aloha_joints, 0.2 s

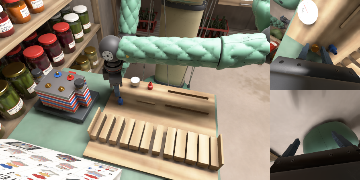R joints 23 -4 126 27 105 47 9, 267 -297 198, -36 34 -87, -87 -46 18, 110. L joints 66 18 -92 98 66 -84 23, 667 -110 874, 0 0 -100, 86 52 0, 40. Torso joints 817. Base. Camera 1115 158 1441, -62 -25 -74, -37 93 -1
[1.159, 0.316, -1.607, 1.708, 1.153, -1.466, 0.394, 0.36, 0.400, -0.065, 2.194, 0.479, 1.829, 0.827, 0.151, 1.00, 0.817, 0.000, 0.000, 0.000]

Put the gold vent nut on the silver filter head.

[1.159, 0.316, -1.607, 1.708, 1.154, -1.467, 0.393, 0.13, 0.400, -0.065, 2.194, 0.479, 1.830, 0.826, 0.151, 1.00, 0.817, 0.000, 0.000, 0.000]
